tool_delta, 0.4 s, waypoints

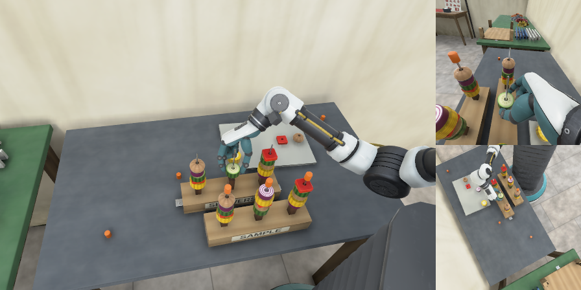R 64 645 464, -3 85 -53, -100 0 7, 23, tips 15 20 124, 15 72 125, 6 45 65, -10 42 58, -22 41 52. Base. Camera 791, 3 76 65, 100 -4 0

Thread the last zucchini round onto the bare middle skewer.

R484501524500500500485t499504499i500497500m500500501r500500500l501500500
